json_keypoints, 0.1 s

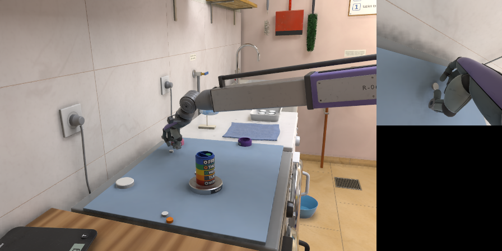R 904 70 879, -1 0 -100, 97 -23 -1, 8, tips 18 28 104, 18 67 105, 6 36 87, -9 31 79, -18 32 70. Base. Camera 162 930 1307, 58 -76 -28, -80 -60 -4
{"arm": {"points": [905.0, 69.3, 999.3, 890.3, 73.0, 879.5, 917.6, 66.6, 879.2], "thumb": [17.6, 28.4, 103.9], "index": [17.8, 66.9, 104.8], "middle": [6.5, 36.1, 86.7], "ring": [-8.7, 31.5, 78.6], "little": [-18.1, 32.1, 70.1]}, "base": [0.0, 0.0, 0.000]}

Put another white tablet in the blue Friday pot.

{"arm": {"points": [910.7, 64.8, 997.0, 896.7, 68.3, 877.1, 924.0, 62.0, 877.0], "thumb": [17.6, 28.4, 103.8], "index": [17.3, 66.7, 104.7], "middle": [6.4, 36.0, 86.5], "ring": [-8.7, 31.2, 78.0], "little": [-17.7, 32.3, 70.2]}, "base": [0.0, 0.2, 0.000]}
